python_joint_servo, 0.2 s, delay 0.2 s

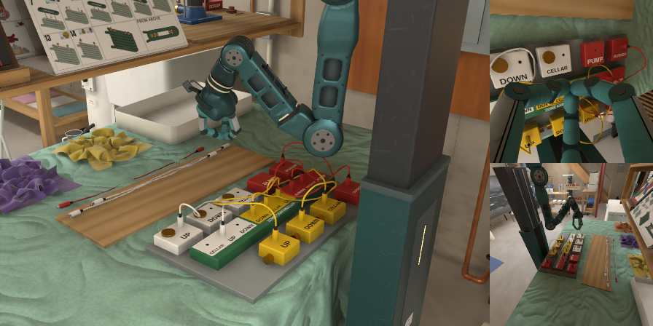R joints -28 -5 144 -6 -109 140, 334 45 1033, 15 -45 -88, -58 -76 29, 1, tips 0 -10 149, 7 4 148, -7 4 148. Torso joints 791. Base. Camera -465 1075 1549, 53 -74 -42, -81 -59 2
arm.servo_j([-0.488, -0.090, 2.518, -0.106, -1.902, 2.451])
arm.gripper.move(0.001)
arm.move_thumb(0.000, -0.010, 0.149)
arm.move_index(0.007, 0.004, 0.148)
arm.move_middle(-0.007, 0.004, 0.148)
torso.move(0.791)
base.move(0.000, 0.000, 0.000)

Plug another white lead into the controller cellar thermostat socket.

arm.servo_j([-0.240, 0.014, 2.419, 0.395, -1.693, 2.246])
arm.gripper.move(0.016)
arm.move_thumb(0.000, -0.016, 0.152)
arm.move_index(0.014, 0.008, 0.152)
arm.move_middle(-0.014, 0.008, 0.152)
